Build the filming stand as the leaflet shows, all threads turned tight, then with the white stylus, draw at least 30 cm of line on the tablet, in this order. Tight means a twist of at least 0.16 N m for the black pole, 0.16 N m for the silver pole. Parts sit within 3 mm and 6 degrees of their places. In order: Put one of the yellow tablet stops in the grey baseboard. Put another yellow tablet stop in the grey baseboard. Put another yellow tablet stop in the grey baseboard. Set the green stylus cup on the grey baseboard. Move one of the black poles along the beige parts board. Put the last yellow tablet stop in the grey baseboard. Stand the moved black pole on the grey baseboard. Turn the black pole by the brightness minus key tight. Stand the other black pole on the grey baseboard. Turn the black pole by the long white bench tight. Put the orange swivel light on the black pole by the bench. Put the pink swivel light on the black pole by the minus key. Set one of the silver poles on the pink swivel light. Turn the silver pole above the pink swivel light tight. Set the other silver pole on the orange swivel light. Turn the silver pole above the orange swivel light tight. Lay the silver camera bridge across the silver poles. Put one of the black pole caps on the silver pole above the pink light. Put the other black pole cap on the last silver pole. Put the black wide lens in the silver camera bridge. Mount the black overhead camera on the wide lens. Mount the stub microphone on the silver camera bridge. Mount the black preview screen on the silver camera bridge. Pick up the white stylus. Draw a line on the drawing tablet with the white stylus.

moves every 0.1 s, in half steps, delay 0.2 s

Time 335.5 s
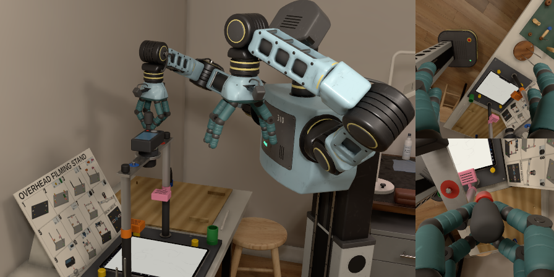C517 R465605624499600500410499544011t518487629i519514630m481504627r481495627e503577685 L522578503500600500404500471112t519566631i519434631m481434631r481566631e577553460

hold
hold
hold
hold
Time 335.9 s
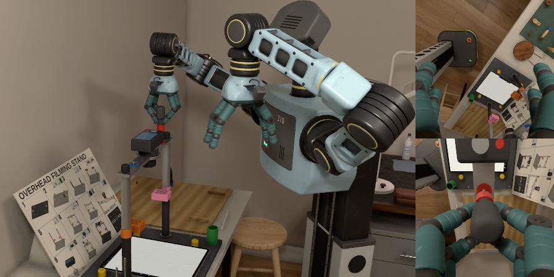C517 R472599618499600500404499527011t518487629i519514630m481504627r481495627e501573683 L522578502500600500404500471112t519566631i519434631m481434631r481566631e577553460

hold
hold
hold
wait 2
R504514502500500504500
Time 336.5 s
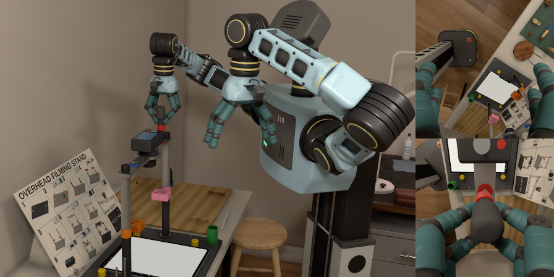C517 R472599618500600500404500527011t518487629i519514630m481504627r481495627e501573683 L522578502500600500404500471112t519566631i519434631m481434631r481566631e577553460

R504530502498500508500
R504534502498500508500
R503530501
R503526501
R503526501t501525487i499459470
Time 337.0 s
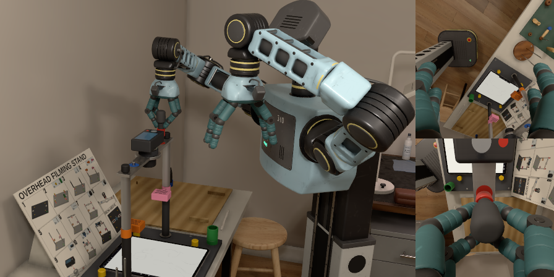C517 R472603618497600499404497527011t518487629i519514630m481504627r481495627e502575684 L522578502500600500404500471112t519566631i519434631m481434631r481566631e577553460

R503524501i499459469
R503524501i499459469
R503524501t500525487i499460470m500471478r500529478
R503530501i499460471r500529479
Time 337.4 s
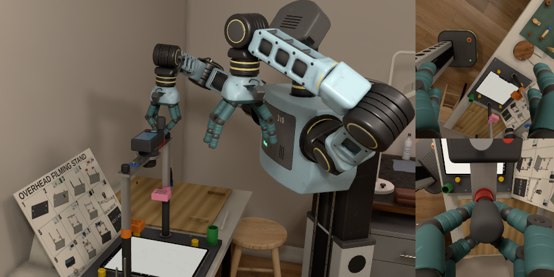C517 R472608618496600499404496527011t519487629i519514630m481504627r481495627e503576685 L521578502500600500404500471112t519566631i519434631m481434631r481566631e577553460

Rt499526485i500461473
Ri500460472m500470477r500530477
R499516503t500527484i500458469m500468474r500532474
R499506503t500528483i500455465m500466470r500534471
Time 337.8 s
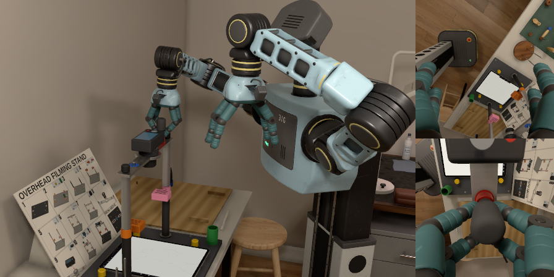C517 R472609618495600498404495527010t519488629i519514630m481504627r481495627e504577686 L522578502500600500404500471112t519566631i519434631m481434631r481566631e577553460

R499500503t500529482i500454463m500465469r500535470
R499496503
R501496502
hold
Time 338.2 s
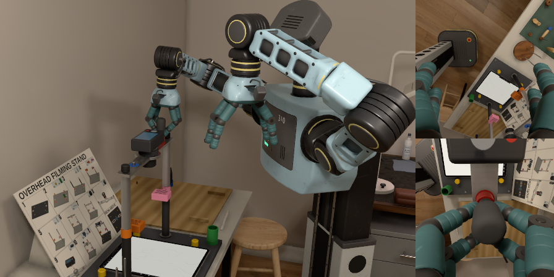C517 R472609618495600498404496527010t519488628i519515630m481504627r481495627e503577686 L522578502500600500404500471112t519566631i519434631m481434631r481566631e577553460

hold
Rt500529482i500455464m500466470
hold
R502496503
Ri500455465r500534471
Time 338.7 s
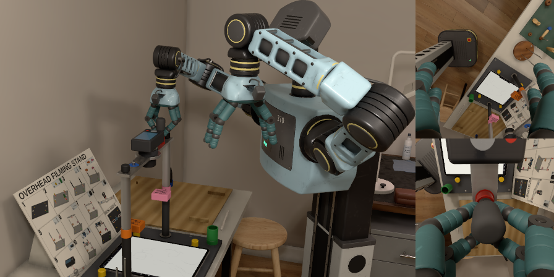C517 R472609618496600499404496526010t519488628i519515630m481504627r481495627e503577685 L522578502500600500404500471112t519566631i519434631m481434631r481566631e577553460

hold
hold
R503494501
R503492501t500528483i500456466m500467472r500533473
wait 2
Ri500457468m500468473r500532474
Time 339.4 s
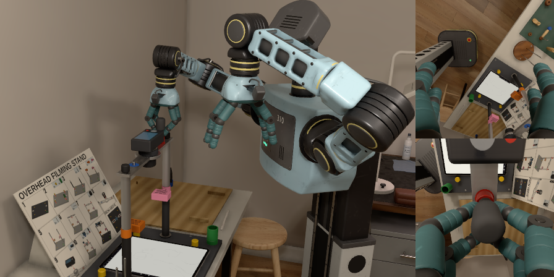C517 R472609618496600500404496526011t519488629i519515630m481504627r481495627e503577685 L521578502500600500404500471112t519566631i519434631m481434631r481566631e577553460

Rt499527483
hold
Rt500521489i500466479m500475482r500525483
R503492501t500508497i500487495m500491495r500509495
Rt501499500i500501500m500501500r500499500
R504490502t500497500i500503500m500503500r500497500
R504488502t500496499i500505499m500504500r500495500
R503472501t500486500i500513499m500517502r500483502
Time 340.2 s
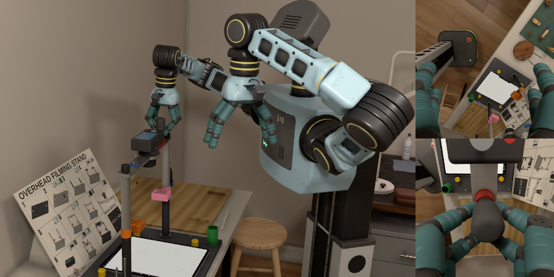C517 R472608618496600500404496527013t519486629i519516631m481506627r481494627e503577685 L521578503500600500404500471112t519566631i519434631m481434631r481566631e577553460

R503452501t500483501i500514499m500519503r500482503
R501432502t500483502i500513500m500517503r500484503
R502428506t500496502i500504501m500510502r500490502
R501454528500508500500t500502501i500499501m500506501
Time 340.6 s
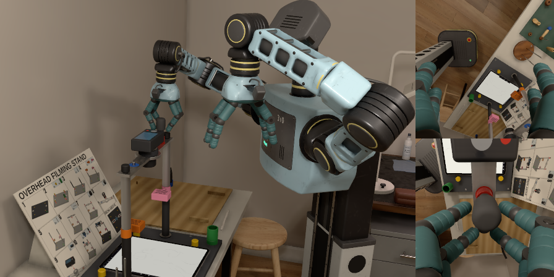C517 R472604618496600499404496527036t519474630i519527630m481518629r481481629e502575685 L522578503500600500404500471112t519566631i519434631m481434631r481566631e577553460

R501490557500518500500
R499530591500536500500
R498558615502554499500r500499500
R499574629502570499500
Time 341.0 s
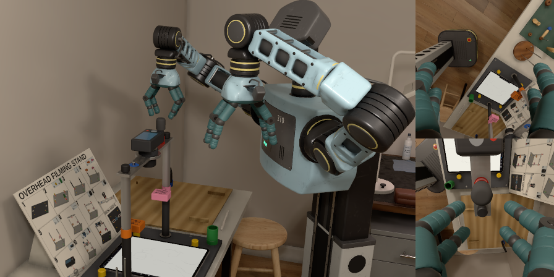C517 R472595622496600499405496531044t519470631i519530631m481528631r481472631e503574685 L521578502500600500404500471112t519566631i519434631m481434631r481566631e577553460

R499582629502582499500
R499586629502588499500
R498588627502592499500e597548533 Le500500500
R498590627502592499500e592544525
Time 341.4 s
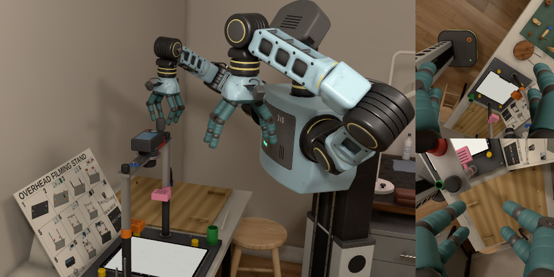C517 R471607643496600500423497564043t519470631i519529631m481529631r481471631e519583696 L522577503500600500404500471112t519566631i519434631m481434631r481566631e577553460

R499592624500592500500e583540516
R499592624500592500500
R499592624502592499500
R499592624502592499500
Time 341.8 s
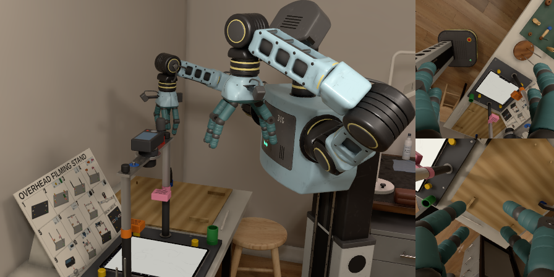C517 R471622665498600501468498595043t519470631i519529631m481529631r481471631e535591700 L522578503500600500404500471112t519566631i519434631m481434631r481566631e577553460

R499592624503592501500
R499594624501592502500e526510500
R499594624501592502500e516510499
R499594624501592502500e502510499
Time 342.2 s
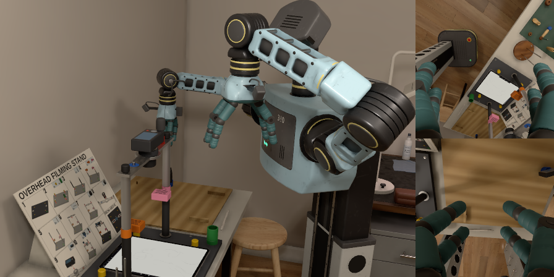C517 R471637684500600501516499599043t519470631i519529631m481529631r481471631e545593701 L522578503500600500404500471112t519566631i519434631m481434631r481566631e577553460

R499594624501592502500e490504499
R498594623502590503500e474500500
R498594623502590503500e461500499
R497592618502584503500e447500496
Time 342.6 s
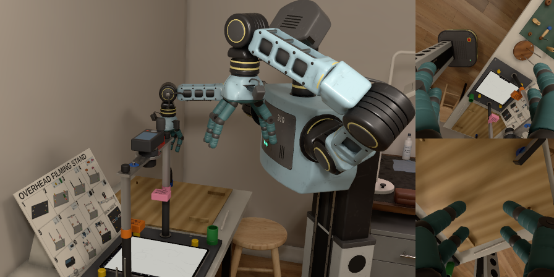C517 R470655708501600500571499571043t519470631i519529631m481529631r481471631e546595701 L521578503500600500404500471112t519566631i519434631m481434631r481566631e577553460

R498588613503572501500e425494491
R498570594504552502500e424486489
R499548572504532502500
R499526543
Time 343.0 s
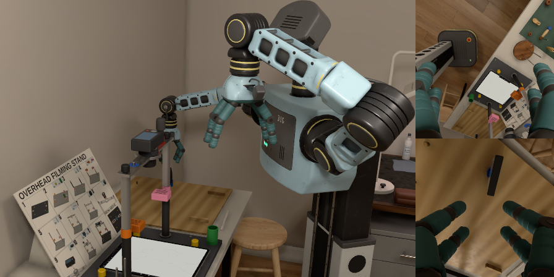C517 R470672729501600498596499528043t519470631i519529631m481529631r481471631e536594700 L521577503500600500404500471112t519566631i519434631m481434631r481566631e577553460

R498508520504506502500
R499500506
hold
hold
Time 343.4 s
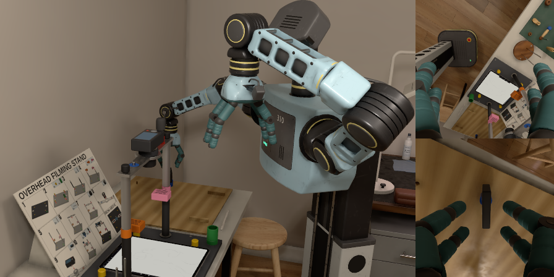C517 R470679738500600499599500514043t519470631i519529631m481529631r481471631e527593699 L521578503500600500404500471112t519566631i519434631m481434631r481566631e577553460

hold
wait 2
R502498496
hold
hold
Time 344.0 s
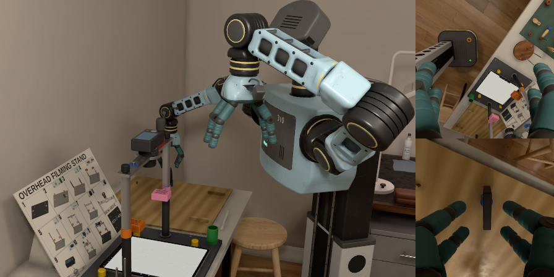C517 R469679739500600500599500513043t519470631i519529631m481529631r481471631e527593699 L521578503500600500404500471112t519566631i519434631m481434631r481566631e577553460

R502498499
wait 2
R506522498t500505500i500495500m500495500r500505500
R510546496
R508554497t500505500i500495500
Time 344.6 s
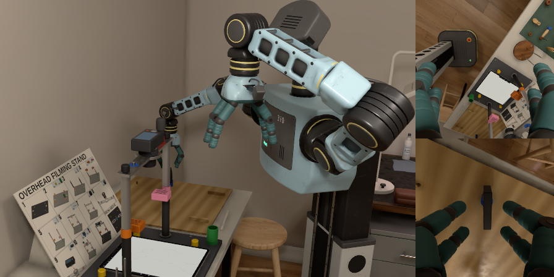C517 R469679738500600500599500513043t519470631i519529631m481529631r481471631e527593699 L521578503500600500404500471112t519566631i519434631m481434631r481566631e577553460

R506542498t500511497i500484496m500485496r500515496
R503524501t500502500i500498500m500499500r500501500
Ri500501500
Rt500496501
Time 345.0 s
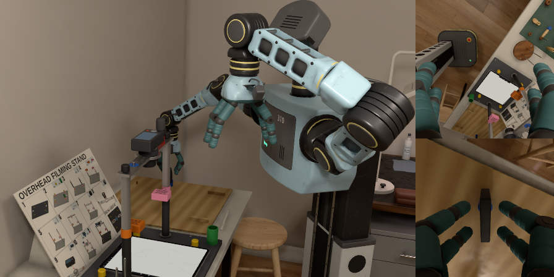C517 R470687738500600500599500513029t519477631i519523631m481522631r481478631e522593697 L521578503500600500404500471112t519566631i519434631m481434631r481566631e577553460

hold
hold
Rt500506500i500494500m500495500r500505500
R502500499t500512500i500489500m500488500r500511500
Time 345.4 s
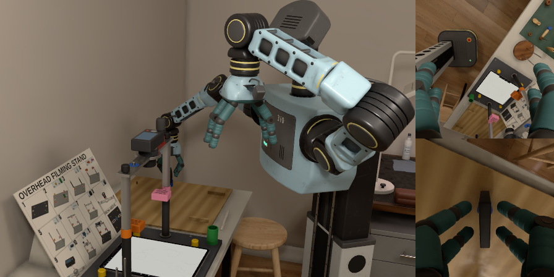C517 R470689738500600500599500513030t519477631i519523631m481523631r481477631e520593696 L522577503500600500404500471112t519566631i519434631m481434631r481566631e577553460

Rt500512500i500488500r500511500
Rt500504498i500493498m500493498r500507498
R503498498t500518491i500472486m500473486r500528486
Rt500530481i500458467m500459468r500542468
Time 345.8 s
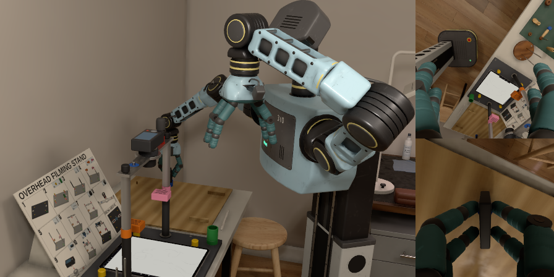C517 R470689738500600500599500513011t519487631i519514631m481514631r481486631e520593696 L521578503500600500404500471112t519566631i519434631m481434631r481566631e577553460

Rt500537472i500452451m500452452r500548452
R501494497t500537470i500452447m500452448r500548449
R496478490i500451446m500452447r500548448
R488456477500496500500t499536471
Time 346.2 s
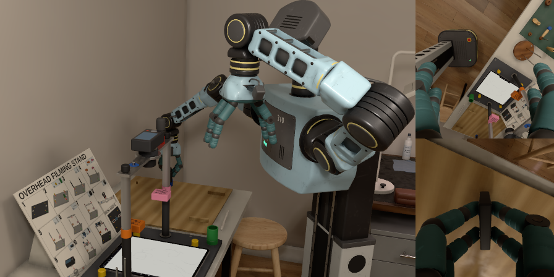C517 R470689738500600500599500513005t519490629i519511630m481511630r481489629e520593696 L521578503500600500404500471112t519566631i519434631m481434631r481566631e577553460

R473432453500488500500e545490519
R457414433501478502500e540486515 Le501496502
R447402413501466502500
R444400401500456500500
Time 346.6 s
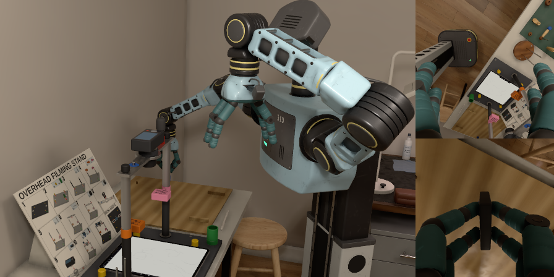C517 R467681733500600500598500518005t518490629i519511630m481511630r481490629e525592698 L522577503500600500404500471112t519566631i519434631m481434631r481566631e577553460

R444400393500448500500
R446404390500444500500
R450406385500442500500
R455406381499440498500
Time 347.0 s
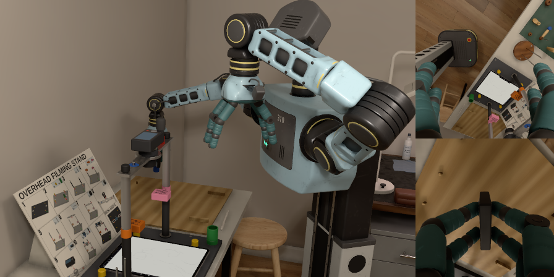C517 R457664717499600501591500542005t518490629i519511630m481511630r481490629e529590699 L521578503500600500404500471112t519566631i519434631m481434631r481566631e577553460

R460406378499438498500
R462408377499438498500
R466410377499438498500
R470410375499438498500
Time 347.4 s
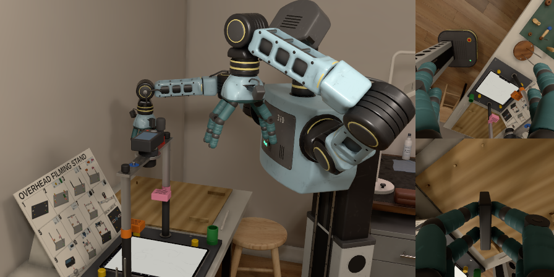C517 R448648697499600501570500572005t518490629i519511630m481511630r481490629e526589698 L521578503500600500404500471112t519566631i519434631m481434631r481566631e577553460

R476412373499438498500
R478412372499438498500
R482412371499440498500e438472462
R487414371499440498500e438464459
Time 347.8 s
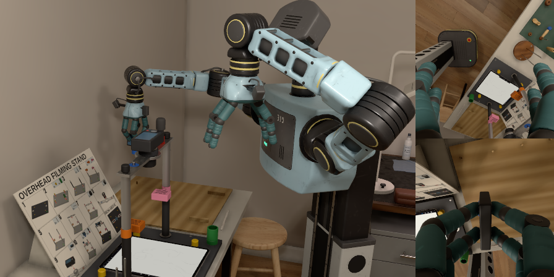C517 R442633675499600501539499592005t518490629i519511630m481511630r481490629e517586695 L521578503500600500404500471112t519566631i519434631m481434631r481566631e577553460

R491414371499440498500
R495416370499440498500
R500418370499440498500
R503420367497440499500
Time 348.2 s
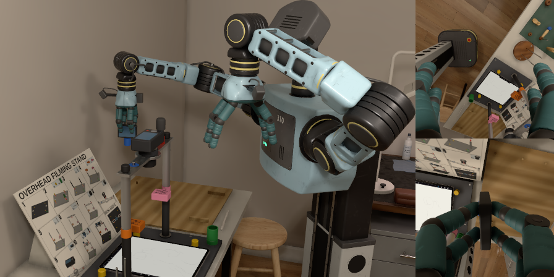C517 R439618653500600501503499600005t518490629i519511630m481511630r481490629e506581689 L521578503500600500404500471112t519566631i519434631m481434631r481566631e577553460

R508420367498440501500t500536472i500451445m500452446
R512422367498440501500
R518426365500440500500e456448416
R523432365499440498500e465438411
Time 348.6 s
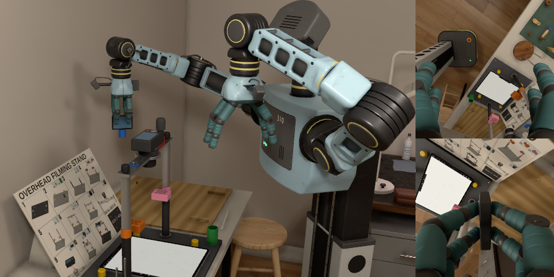C517 R439603630500600501467499594005t518490629i519511630m481511630r481490629e496574678 L521578503500600500404500471112t519566631i519434631m481434631r481566631e577553460

R529434363499440498500e477430408
R533438363497440499500e484432404
R538444362498440501500e488442399
R544452361498440501500e495446396
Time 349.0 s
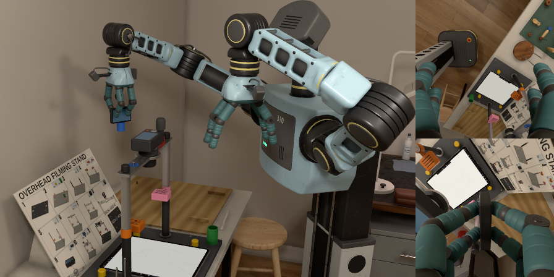C517 R442592605501600501435500576005t519490629i519511630m481511630r481490629e489564663 L521578502500600500404500471112t519566631i519434631m481434631r481566631e577553460

R551466361498442501500e498458397
R556484365498446501500e499472401
R557514381498454501500e495492418
R550540404497462499500e492508439
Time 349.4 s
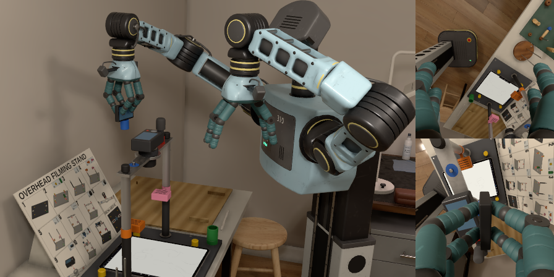C517 R449584581500600501412499548005t519490629i519511630m481511630r481490629e487554645 L522578502500600500404500471112t519566631i519434631m481434631r481566631e577553460

R536556437497474499500
R522558467497486499500
R510542489
R503520501499498498500
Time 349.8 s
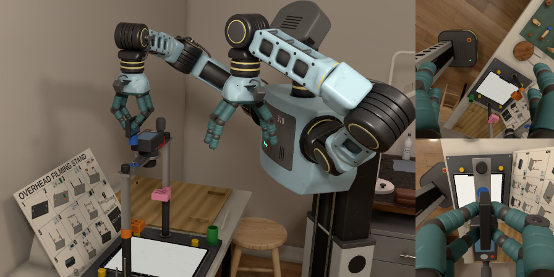C517 R457589565500600501404499529005t519490629i519511630m481511630r481490629e486553633 L522578502500600500404500471112t519566631i519434631m481434631r481566631e577553460

hold
R502500503
Rt500535473i500452444m500452445r500547447
R502502503498500501500
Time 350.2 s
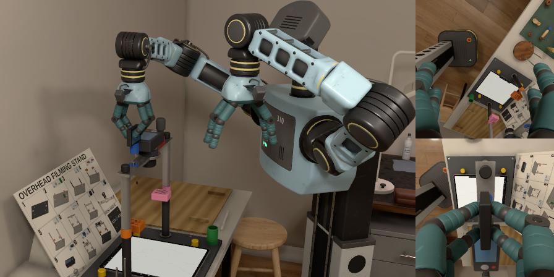C517 R457594563500600501404500526005t519490629i519511630m481511630r481490629e485555633 L522578502500600500404500471112t519566631i519434631m481434631r481566631e577553460

R502512506499500503500
R501526509499500506500
R501530509
R503528508
R502524506
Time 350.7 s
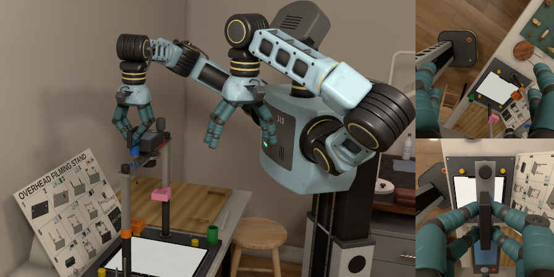C517 R457596564499600500404499526005t519490629i519511630m481511630r481490629e485556634 L522578502500600500404500471112t519566631i519434631m481434631r481566631e577553460

R502524503
R501524502
R503524501
R503524501
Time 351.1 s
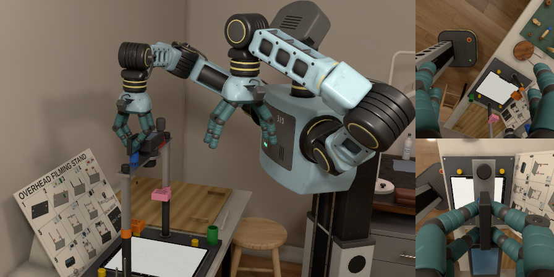C517 R457601564498600500404498526005t519490629i519511630m481511630r481490629e484558636 L522578502500600500404500471112t519566631i519434631m481434631r481566631e577553460

R502528503
R499528503
R499526503502500499500t500536470i500452446m500452446
R499518503
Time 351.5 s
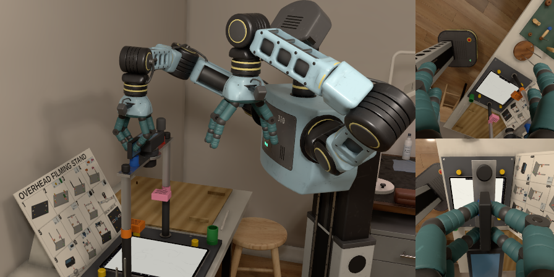C517 R458603564497600500404497526005t519490629i519511630m481511629r481490629e483559636 L522577502500600500404500471112t519566631i519434631m481434631r481566631e577553460

R499508503
R499502503
R502498503
R502498503
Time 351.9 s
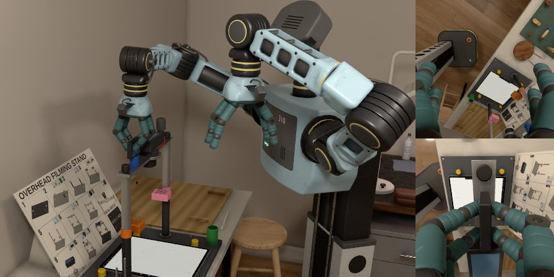C517 R457603564497600501404497526005t519490628i519511630m481511629r481490629e483559635 L522578502500600500404500471112t519566631i519434631m481434631r481566631e577553460

hold
hold
hold
hold
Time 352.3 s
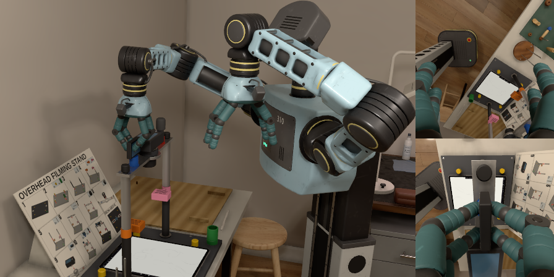C517 R457603564498600501404498526005t519490629i519511630m481511629r481490629e483559635 L521578502500600500404500471112t519566631i519434631m481434631r481566631e577553460

R503498505
R503498508
hold
hold
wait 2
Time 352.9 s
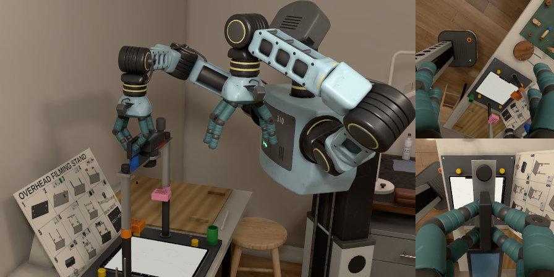C517 R457603564498600501404497526005t519490629i519511630m481511629r481490629e483559636 L522578502500600500404500471112t519566631i519434631m481434631r481566631e578553460

R503496508
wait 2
Rt499532479i500455458m500455458r500544459
Rt500517493i500466480m500467480r500532481
Rt500487506i500506505m500506505r500493505
Rt500458506i500535506m500536506r500464506
R503498505t500452502i500552501m500552501r500449501
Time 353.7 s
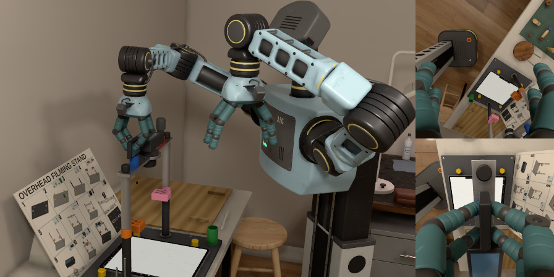C517 R457603564498600501404497526006t519489629i519511630m481511630r481489630e483559636 L522578502500600500404500471112t519566631i519434631m481434631r481566631e578553460

Rt500459497r500454498
Rt500478495i500531495m500530495r500470495
Ri500514496m500514496
R501500502
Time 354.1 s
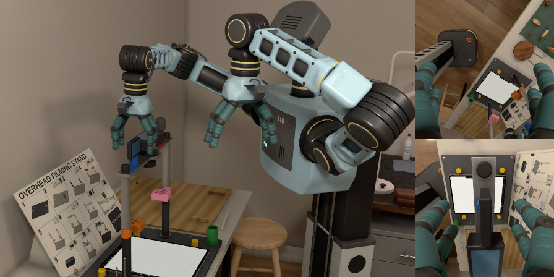C517 R458603565498600501404498526092t519444634i519552635m481552635r481448635e484559636 L522577503500600500404500471112t519566631i519434631m481434631r481566631e577553460

R502488503t500511500i500490499m500490499r500510499
R503470505
R503452512500496500500t500511499m500489499
R502444525500488500500t500509499i500490499m500490499r500510499e512478511
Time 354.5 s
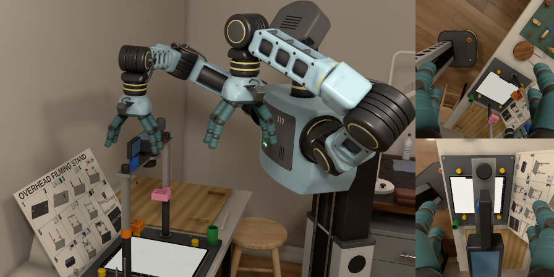C517 R457602565498600501404498526110t519437632i519564632m481564631r481437632e484558636 L522578502500600500404500471112t519566631i519434631m481434631r481566631e577553460

R502446551500476500500t500510498i500490499m500489498r500511498
R500454585499462498500t500512492i500489497m500488493r500512494
R500466612501452497500t500513487i500489489m500486487r500514487
R500478623501448497500t500506491i500491491m500493491r500507491
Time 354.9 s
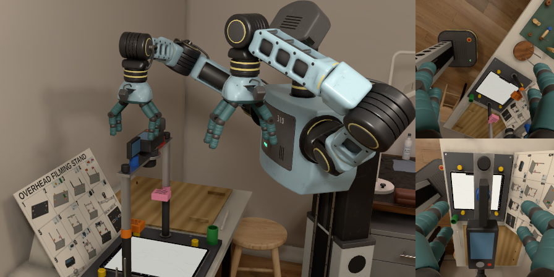C517 R457594568498600500402498520082t519452631i519550631m481549631r481451631e485555638 L522578502500600500404500471112t519566631i519434631m481434631r481566631e577553460

R500486612501456497500t500504493i500495491m500494492r500505492
R501494587501468497500t500499500i500498499m500500499r500499500
R502496556502480499500t500506498i500491499m500491498r500509498
Rt500501499i500497496m500499498r500501498
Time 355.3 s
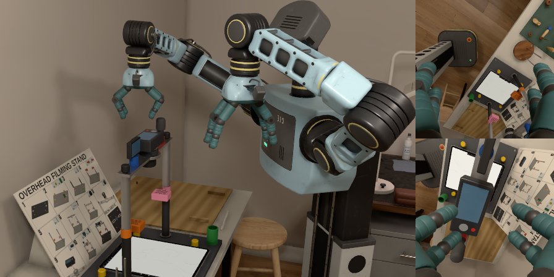C517 R458589585498600499400498495059t519463620i519539623m481537621r481463621e488558654 L522578502500600500404500471112t519566631i519434631m481434631r481566631e578553460

Rt500506498i500492498m500492498r500508498
Rt500510497i500486495m500486495r500514495
R501500502t500498500i500502498m500503500r500498499
hold
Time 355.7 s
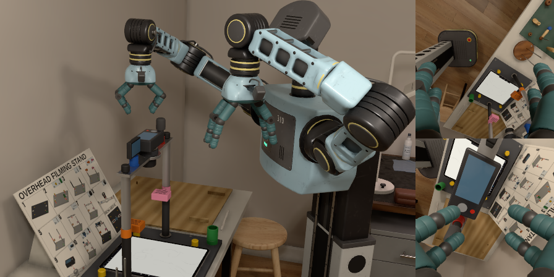C517 R458589594499600499401499483051t519466618i519533620m481533618r481467619e489559660 L522578502500600500404500471112t519566631i519434631m481434631r481566631e577553460

Rm500510501 B498503496
Ri500505500 B492511486
B483522471
B475533456
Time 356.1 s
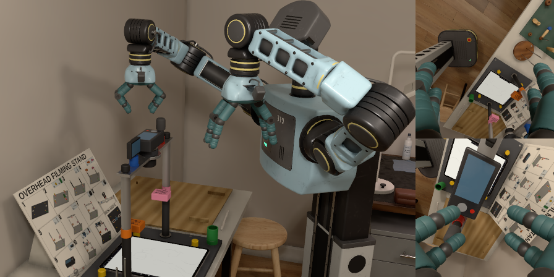C517 R458589595499600500401499483051t519465618i519533618m481533618r481467618e490559660 L521578502500600500404500472112t519566631i519434631m481434631r481566631e577553460

B470542445
B467548438
B465551435
B466549437
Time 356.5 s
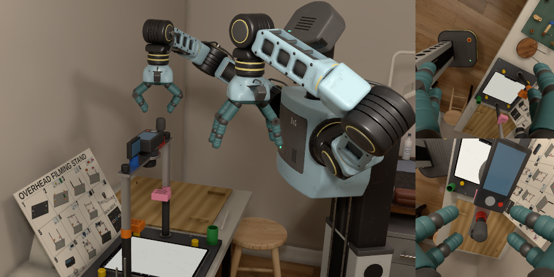C517 R473589600499600500400499495054t519465618i519535618m481535618r481465618e512559660 L525577501500600500401500483112t519566631i519434631m481434631r481566631e576554451

B470544443
B475536453
B482525466
B490513482
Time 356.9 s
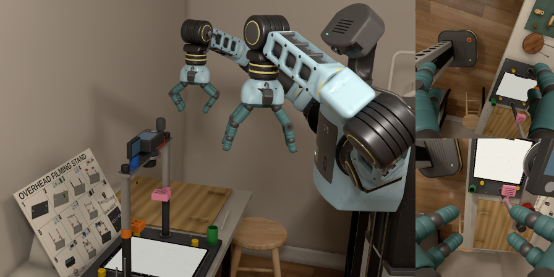C517 R498588601499600500401499514054t519465618i519535618m481535618r481465618e547559654 L531578494500600500400500502112t519566631i519434631m481434631r481566631e570553438

hold
hold
hold
hold
